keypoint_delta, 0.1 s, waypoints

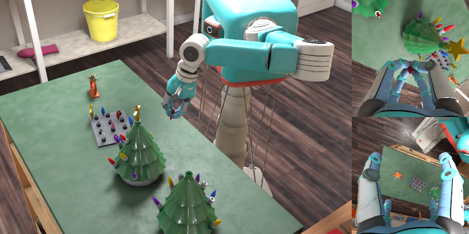R -85 481 1504, 0 100 0, 17 0 -98, 126, tips 0 -73 123, 72 0 123, 0 72 123, -72 0 123. L 1 730 951, -27 96 -1, -84 -24 -48, 7, tips 0 10 122, 10 0 122, 0 -11 122, -10 0 123. Base. Camera 970, 1 62 79, 100 -1 0

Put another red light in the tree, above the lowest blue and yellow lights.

R500499501498500499501500500 L539503458493497503481495496t500490494i485500491m500514492r517500490 B500500500
